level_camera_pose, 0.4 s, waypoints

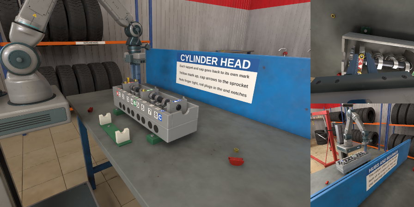R -102 180 899, 0 100 0, 75 0 -67, 19. Base. Camera 1156, 0 34 94, 100 1 0
R475545475500600500575500433019 B500500500

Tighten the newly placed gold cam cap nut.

R475545475501600501597499523019
